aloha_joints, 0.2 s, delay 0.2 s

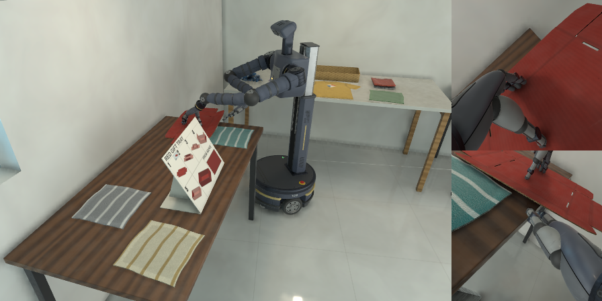R joints 69 14 -106 121 21 -92 133, 392 57 770, 8 32 -94, 97 -23 0, 30, tips 56 104 74, 27 144 96, 4 154 102, -18 145 97, -40 123 85. L joints 75 16 -85 56 70 -46 12, 711 47 796, 1 0 -100, -85 52 -1, 96, tips 15 13 123, 21 -106 124, 4 -105 125, -13 -107 121, -28 -104 102. Torso joints 615. Base. Camera 920 1997 1703, -19 -85 -50, -97 23 -1
[1.307, 0.282, -1.480, 0.980, 1.219, -0.799, 0.210, 1.00, 0.015, 0.013, 0.123, 0.021, -0.106, 0.124, 0.004, -0.105, 0.125, -0.013, -0.107, 0.121, -0.028, -0.104, 0.102, 1.207, 0.248, -1.857, 2.120, 0.368, -1.614, 2.329, 0.31, 0.056, 0.104, 0.074, 0.027, 0.144, 0.096, 0.004, 0.154, 0.102, -0.018, 0.145, 0.097, -0.040, 0.123, 0.085, 0.615, 0.000, 0.000, 0.000]

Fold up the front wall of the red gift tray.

[1.302, 0.268, -1.480, 0.951, 1.236, -0.808, 0.186, 1.00, 0.015, 0.013, 0.123, 0.021, -0.107, 0.124, 0.004, -0.109, 0.126, -0.012, -0.106, 0.122, -0.029, -0.104, 0.102, 1.197, 0.259, -1.862, 2.099, 0.354, -1.586, 2.326, 0.31, 0.056, 0.103, 0.075, 0.027, 0.144, 0.096, 0.004, 0.153, 0.102, -0.017, 0.144, 0.098, -0.040, 0.123, 0.086, 0.614, 0.000, 0.000, 0.000]
